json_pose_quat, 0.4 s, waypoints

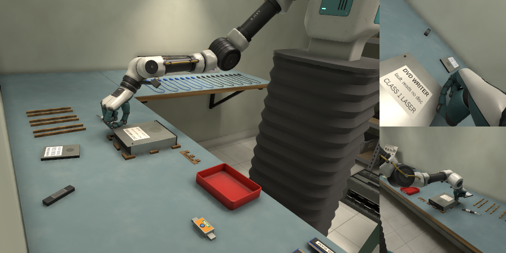R 561 -414 835, 6 1 -100, 99 11 6, 0, tips 18 38 105, 19 52 108, 7 44 67, -9 40 59, -21 38 54. Base. Camera 978 338 1226, -66 -64 -40, -72 68 9
{"arm": {"position": [0.561, -0.414, 0.835], "rotation": [0.017, 0.667, 0.744, 0.025], "gripper": 0.000, "thumb": [0.018, 0.038, 0.105], "index": [0.019, 0.052, 0.108], "middle": [0.007, 0.044, 0.067], "ring": [-0.009, 0.040, 0.059], "little": [-0.021, 0.038, 0.054]}, "base": [0.000, 0.000, 0.000]}

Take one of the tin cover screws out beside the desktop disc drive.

{"arm": {"position": [0.561, -0.417, 0.837], "rotation": [0.016, 0.669, 0.743, 0.025], "thumb": [0.018, 0.041, 0.104], "index": [0.019, 0.050, 0.107], "ring": [-0.010, 0.040, 0.059], "little": [-0.020, 0.038, 0.054]}}
